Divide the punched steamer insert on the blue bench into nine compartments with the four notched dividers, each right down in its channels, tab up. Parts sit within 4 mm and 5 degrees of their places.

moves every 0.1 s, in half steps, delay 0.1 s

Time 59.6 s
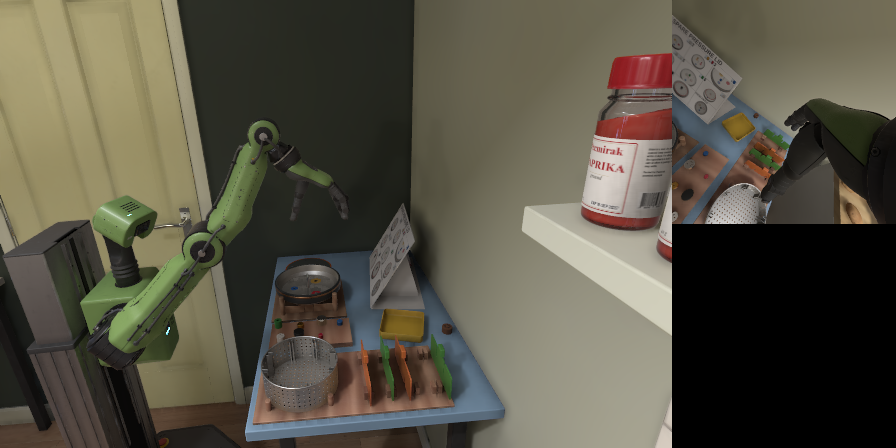C521 R487576463500600500599500512096t515488623i521606624m504606625r487607622e422587451

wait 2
Ri501500500r500489501
Ri502500500m501500500r500458494
Rm502500500r502436467
Rm502500500r503448447
Ri501500500r502476456
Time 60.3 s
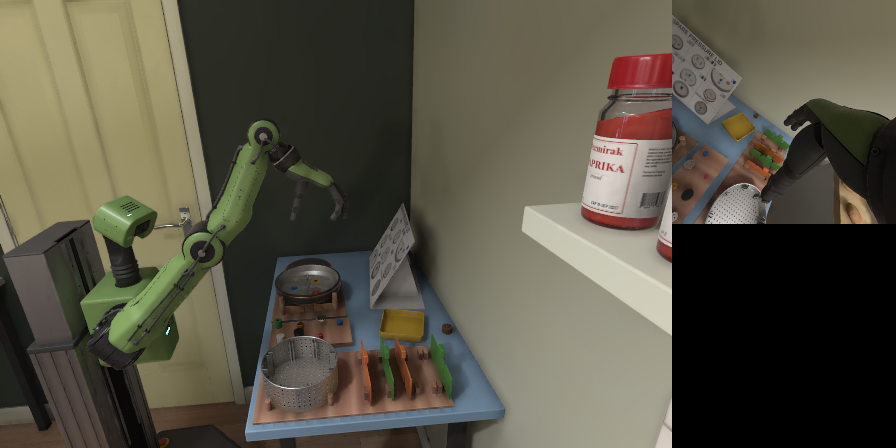C521 R487576463500600500599500512096t515488623i523605624m505606625r488565615e422587451

Rr501496478
Rr500499493
Rr500500495
B504500506
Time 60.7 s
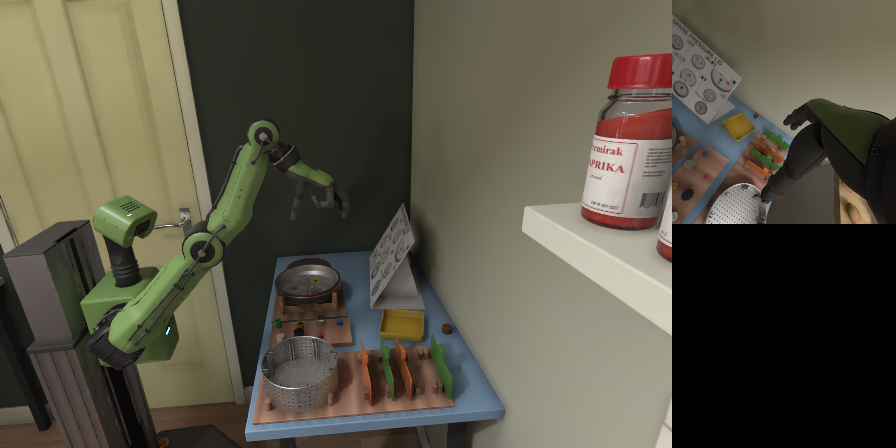C521 R487576463500600500599500512096t515488623i524605624m506606625r490540570e422587451

B514500520
R503502503 B528501540
B538502555
R509506508 B543502561
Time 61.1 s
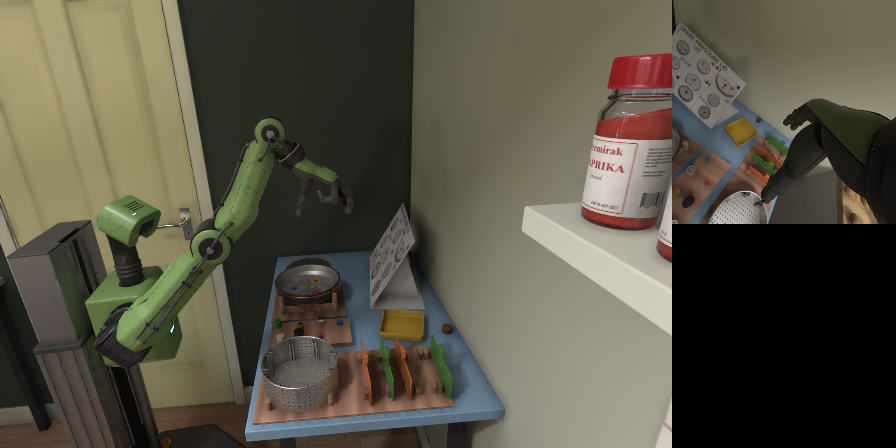C521 R492575471501600500599499517096t515488623i524605624m506606625r490540567e429587456

B540502556
R494496500 B532501545
B519501528
R495496496
